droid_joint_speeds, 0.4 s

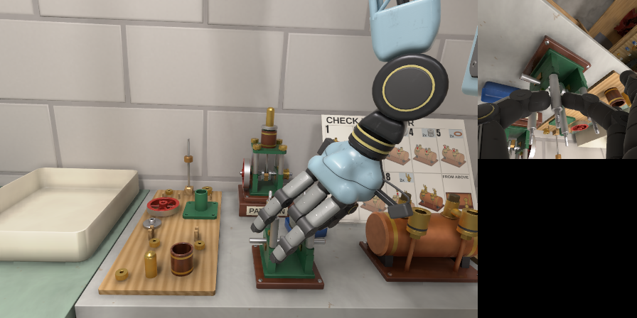R joints -48 53 -13 138 -36 -38 -66, 414 326 112, 14 38 -92, -80 59 12, 12, tips 0 -21 157, 30 95 176, 0 15 160, -30 94 176. Torso joints 772. Base. Camera -63 310 376, 91 29 -29, 32 -95 4

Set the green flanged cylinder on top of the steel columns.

[0.00, 0.00, 0.00, 0.00, 0.00, 0.00, 0.00, 0.87, 0.000, -0.003, 0.001, 0.000, 0.051, -0.029, 0.000, 0.007, -0.001, 0.000, 0.049, -0.026, 0.000, 0.000, 0.000, 0.000]
